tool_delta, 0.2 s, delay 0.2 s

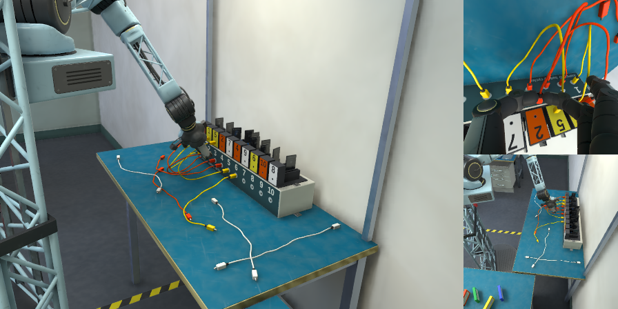R -100 574 1462, 25 81 53, -59 -31 74, 6, tips 0 -16 158, 30 95 176, 0 13 160, -30 94 176. Camera 1493, 1 37 93, 100 -4 0

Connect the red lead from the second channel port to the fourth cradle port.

R497492508502499503494t500509495i500500500m500487492r500500500
